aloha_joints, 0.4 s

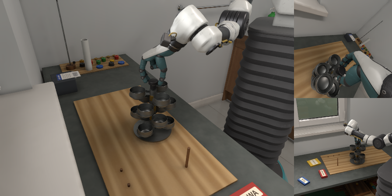R joints 51 0 47 -37 -96 84, 606 -335 1008, 0 0 -100, 2 -100 0, 37, tips 13 21 125, 24 72 126, 6 73 126, -10 42 57, -22 41 52. Torso joints 446. Base. Camera 1136 -1 1320, -71 -48 -52, -56 83 0
[0.893, -0.004, 0.824, -0.653, -1.674, 1.470, 0.38, 0.013, 0.021, 0.125, 0.024, 0.072, 0.126, 0.006, 0.073, 0.126, -0.010, 0.042, 0.057, -0.022, 0.041, 0.052, 0.446, 0.000, 0.000, 0.000]

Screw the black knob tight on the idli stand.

[0.660, 0.075, 1.290, -0.367, -1.456, 0.705, 0.40, 0.014, 0.021, 0.125, 0.024, 0.074, 0.126, 0.006, 0.074, 0.126, -0.010, 0.042, 0.063, -0.021, 0.039, 0.057, 0.446, 0.000, 0.000, 0.000]
